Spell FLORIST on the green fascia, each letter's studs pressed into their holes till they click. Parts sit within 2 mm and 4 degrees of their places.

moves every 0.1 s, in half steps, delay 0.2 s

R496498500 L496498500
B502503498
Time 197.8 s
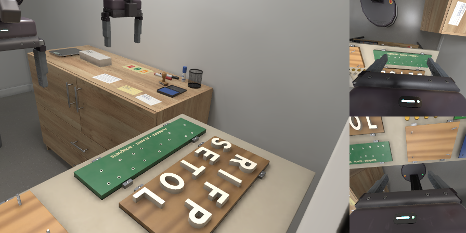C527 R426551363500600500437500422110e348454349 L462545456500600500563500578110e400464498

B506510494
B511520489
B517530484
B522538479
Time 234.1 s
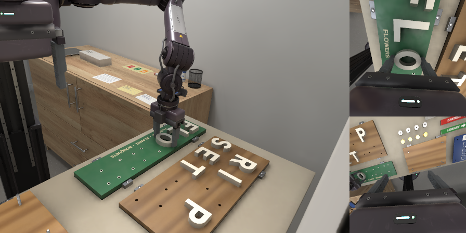C527 R443541342500600500423500436110e370438355 L501618433500600500577500436070e497508495

hold
L498512502
L498504502
L498500502
L498496502
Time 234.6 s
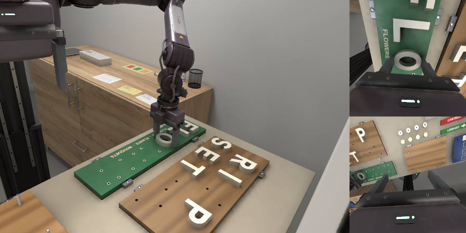C527 R443542342500600500423500436110e370438355 L501619433500600500577500436069e497509494

L498494502
hold
hold
L498498502
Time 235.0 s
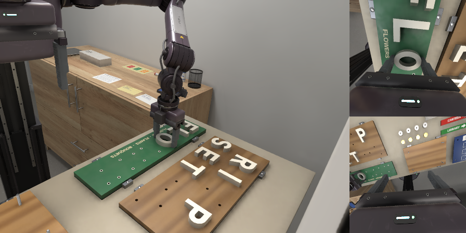C527 R444542342500600500423500436110e370438355 L501619433500600500577500436069e497509495

L498500502500500500514
hold
hold
hold
L498500500
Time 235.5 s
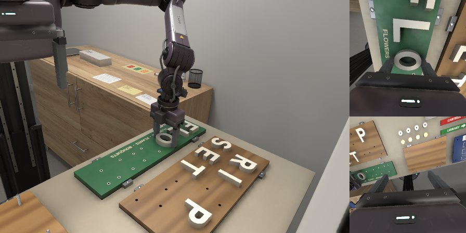C527 R444541342500600500423500436110e370438355 L501619433500600500577500436070e497509495

hold
L498496498
L498478500
L500458500
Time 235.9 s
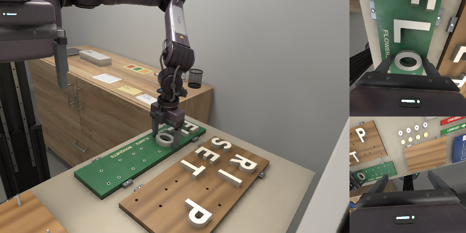C527 R444541342500600500423500436110e370438355 L501619433500600500577500436083e497509495

L514450493
L537454484
L564470474
L584488465
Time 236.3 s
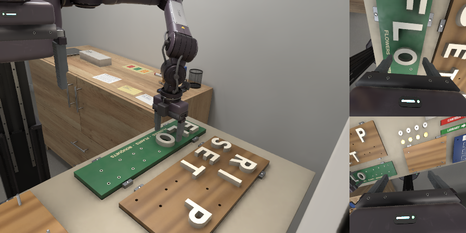C527 R444541342500600500423500436110e370438355 L504610432500600500577500436083e495508497

L592496461
L592498461e534494442
L590498465e532492436
L590496465e528494430
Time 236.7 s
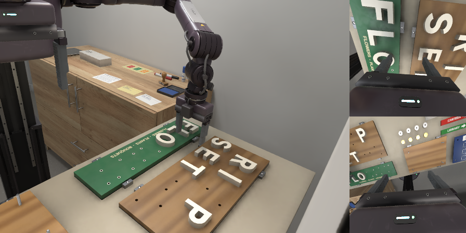C527 R444542341500600500423500436110e370438355 L523608424499600500577501436083e501508489

L588496465e529496424
L588496463
L586498465
L580500469
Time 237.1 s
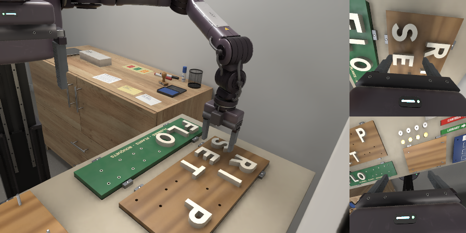C527 R444541342500600500423500436110e369438355 L544608416499600500577501436083e507506474

L566506474
L547512483
L527514492498500496500
L508512496
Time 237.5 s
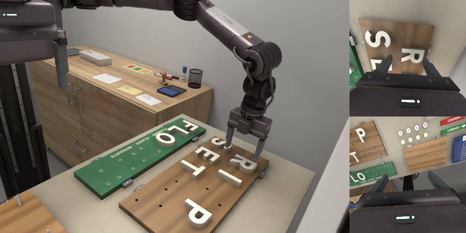C527 R444542341500600500423500436110e369438355 L561609409499600500577501436083e510508456

L498506502
hold
hold
hold
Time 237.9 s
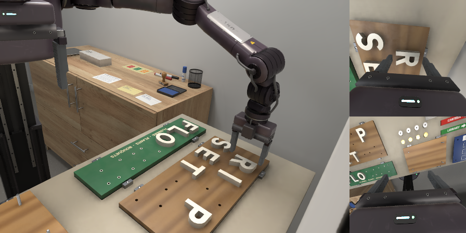C527 R444541342500600500423500436110e369438355 L564612409500600500577499436083e510510451

L496510500
L496522500
L496526502
L496522502
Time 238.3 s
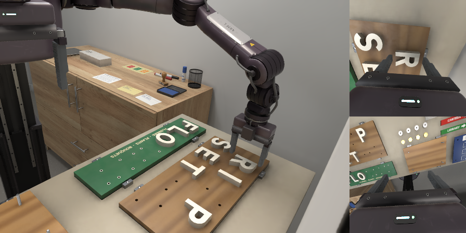C527 R444541342500600500423500436110e369438355 L564614409500600500577499436083e510511451

L496514502500500500500
L496506502
hold
hold
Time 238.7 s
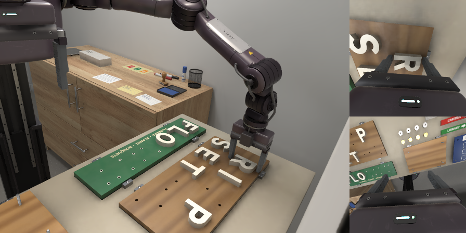C527 R444541342500600500423500436110e369438355 L564618409500600500577500436083e509514449

L496498502500500500472
hold
hold
hold
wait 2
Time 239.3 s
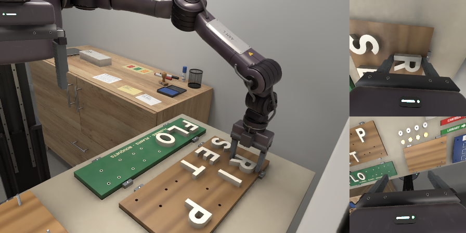C527 R444541342500600500423500436110e369438355 L564619409500600500577500436070e509514448

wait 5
L494496502
hold
hold
hold
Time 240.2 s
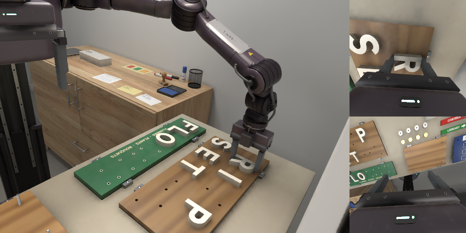C527 R444541342500600500423500436110e369438355 L564619409500600500577500436069e509514449

L496490502
L496480502
L496470500
L492462502
L474456504
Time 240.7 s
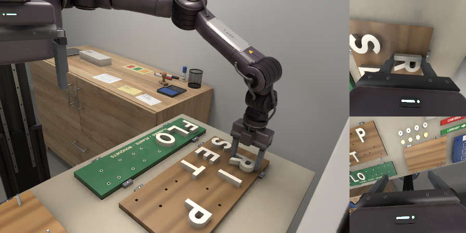C527 R444542342500600500423500436110e369438355 L564617409500600500577500436069e509513450

L453458509
L427472514e498478560
L409488517e492484564
L401496516
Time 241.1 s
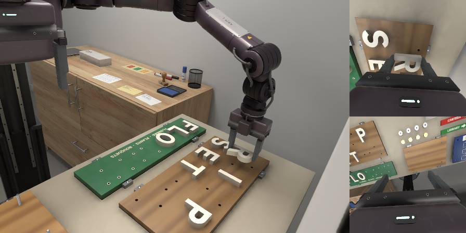C527 R444542342500600500423500436110e369438355 L559608410500600500577500436069e510508458

L399498516
L399498516
L401498516
L401498516
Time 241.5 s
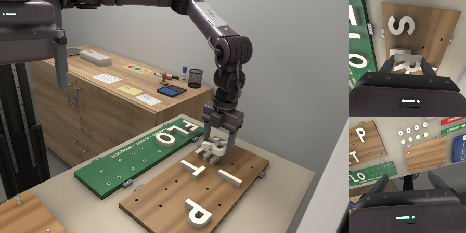C527 R444541342500600500423500436110e369439355 L538607413501600500577499436069e507506473

L401498516
L401498516
L403498516
L407500516
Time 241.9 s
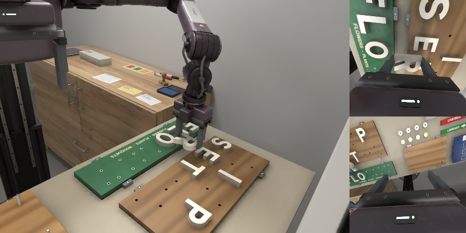C527 R444541342500600500423500436110e369439355 L517607417501600500577499436069e503507483

L415506515
L437518510
L457528507
L478526503
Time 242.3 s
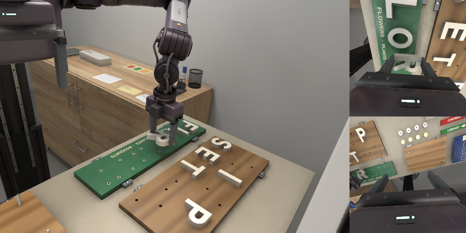C527 R444541342500600500423500436110e369439355 L496608420500600500577499436069e501508487

L492518502e505500486
L496508500e505496488
hold
hold
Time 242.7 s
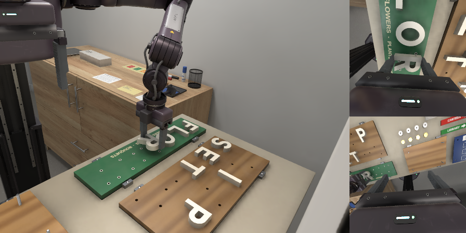C527 R444541342500600500423500436110e369439355 L491613421500600500577500436069e502509486

hold
hold
hold
L500498500
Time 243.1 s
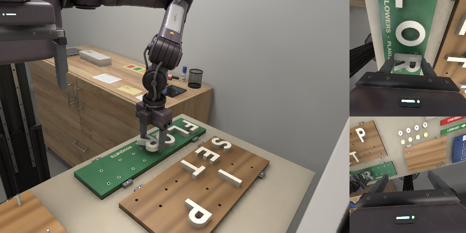C527 R444541342500600500423500436110e369438355 L491614421500600500577500436069e502509485

hold
hold
hold
L498504502
L500510502
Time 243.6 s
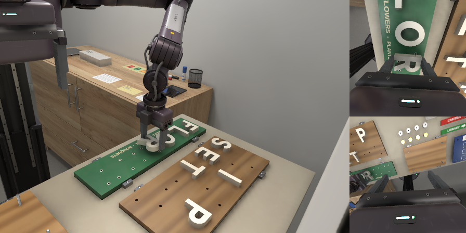C527 R444541342500600500423500436110e369438355 L491614421500600500577500436069e502509485

L498510502
L498508500
L498508500
L496506500
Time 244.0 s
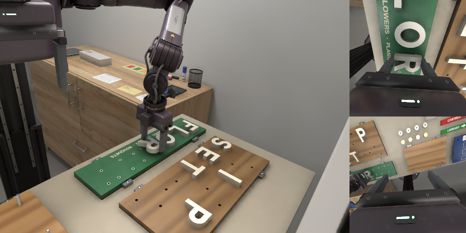C527 R444541342500600500423500436110e369438355 L491616421500600500577500436069e503509485

hold
L496500500
hold
hold
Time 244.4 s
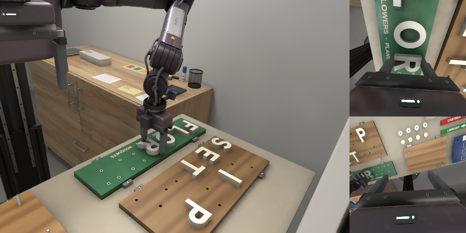C527 R444541342500600500423500436110e369438355 L491617421500600500577500436069e503510484

L498504502
L498510502
L498514500
L498520500
L498524500
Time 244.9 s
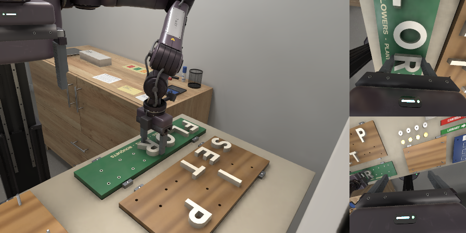C527 R444541342500600500423500436110e369438355 L491618421500600500577500436069e503510484

L498526500
L498526502
hold
hold
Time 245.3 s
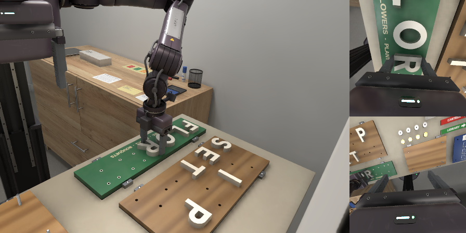C527 R443541342500600500423500436110e370439355 L491618421501600500577500436069e503510483

hold
L498516502
L498506502
L498500500
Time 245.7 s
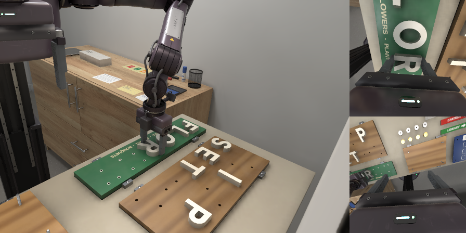C527 R443542342500600500423500436110e370439355 L491618421501600500577499436069e503510483

L498496500
hold
hold
hold
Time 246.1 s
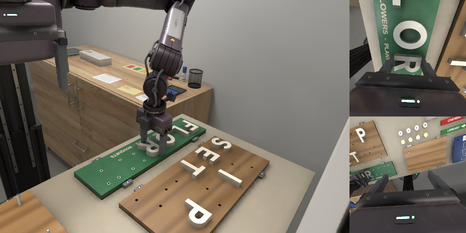C527 R444542342500600500423500436110e369439355 L491618421500600500577500436069e503510484

hold
L498498500
L498502500500500500515
hold
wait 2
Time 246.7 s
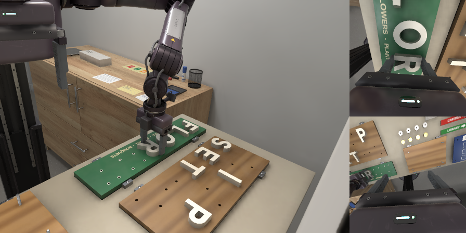C527 R444541342500600500423500436110e369438355 L491618421500600500577500436069e503510484

hold
hold
L496494502
L496476502
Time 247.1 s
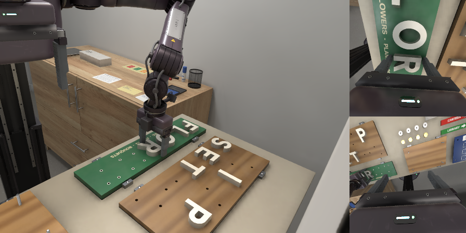C527 R444542342500600500423500436110e369439355 L492619421500600500577500436084e503510483

L500458498
L515452489
L535458480
L558474467
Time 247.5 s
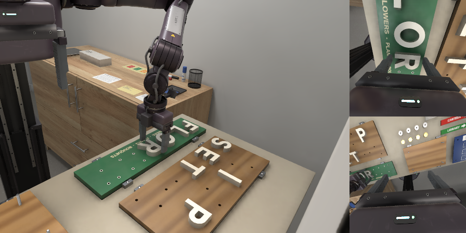C527 R444541342500600500423500436110e369438355 L492614421500600500577500436084e502509485

L577488456e521490455
L583496451e521490445
L583498451e520492441
L581498455
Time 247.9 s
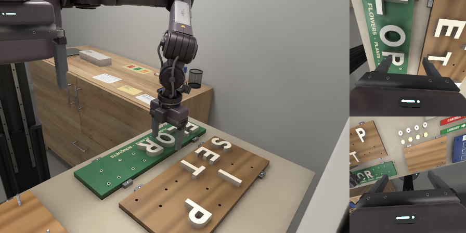C527 R444541342500600500423500436110e369439355 L504608414500600500577500436084e504507481

L581496455
L581498455
L583498455
L579498457
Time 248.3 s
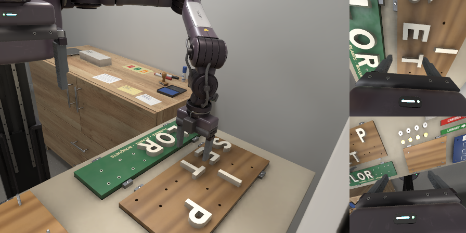C527 R444541342500600500423500436110e369438355 L524608403499600500577500436084e508506468

L570500460
L556506467
L541510476
L523514489
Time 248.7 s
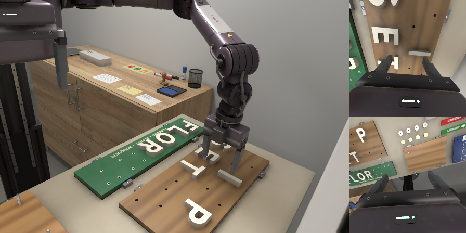C527 R444542342500600500423500436110e369438355 L542608394499600500577501436084e510507453

L508514496
hold
hold
hold
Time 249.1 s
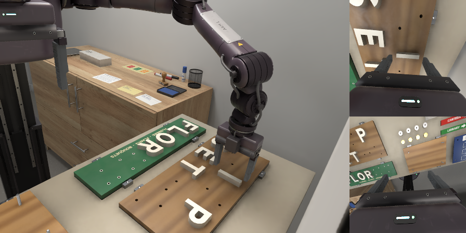C527 R444541342500600500423500436110e369438355 L548612390500600500577500436084e509510445

L496498500
hold
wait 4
L496508502
L494520502
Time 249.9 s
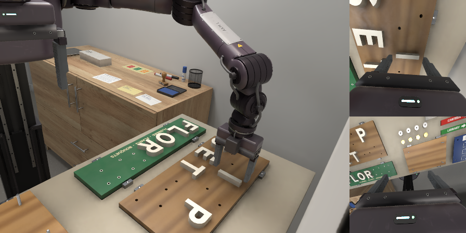C527 R444541342500600500423500436110e369438355 L548612390500600500577500436084e509510445

L496524502
L496522500e497508480
L496514500
L498506500
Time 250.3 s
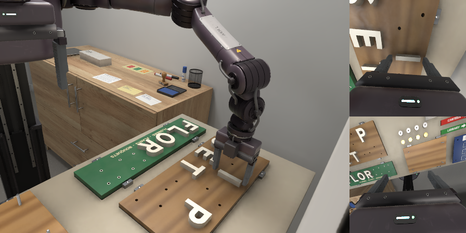C527 R444541342500600500423500436110e369438355 L548616390500600500577500436084e509512444

hold
hold
L496498502500500500471
hold
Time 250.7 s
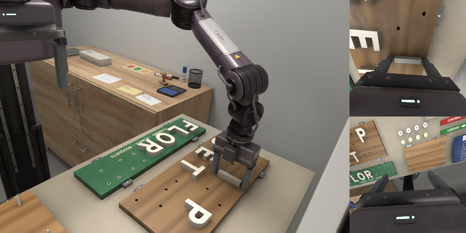C527 R444541342500600500423500436110e369438355 L548619390500600500577500436084e509512443

hold
hold
hold
hold
hold
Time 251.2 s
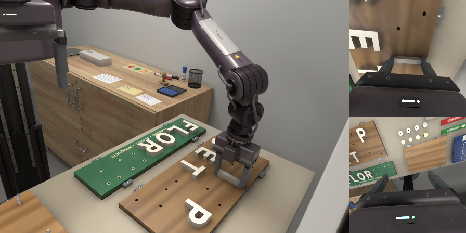C527 R444541342500600500423500436110e369438355 L548619390500600500577500436069e509513443

hold
L496488500
L496480500
L498470502
L494462504
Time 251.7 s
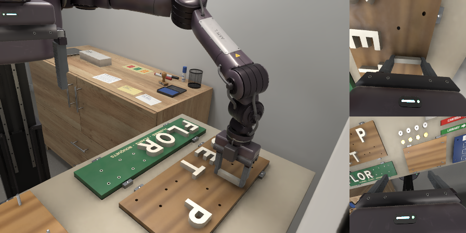C527 R444542342500600500423500436110e369438355 L548617390500600500577500436069e509512443

L473458508
L447460515
L422472523
L404488528
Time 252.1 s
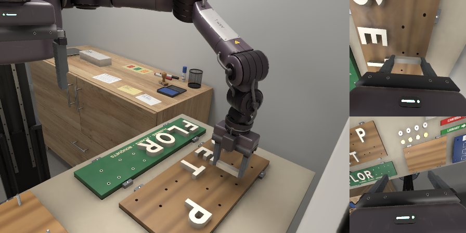C527 R444542342500600500423500436110e369438355 L545610391500600500577500436069e510508448

L396496530
L396498530
L396498530e496498536
L396498530e496498528
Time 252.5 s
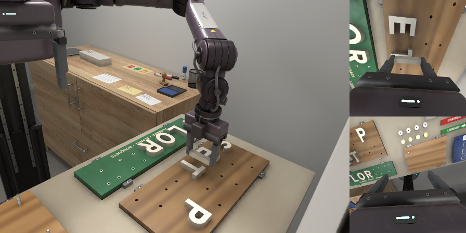C527 R444541342500600500423500436110e369438355 L524607397500600500577500436069e509507462

L396500528e497500522
L396500530
L400498530
L406502528
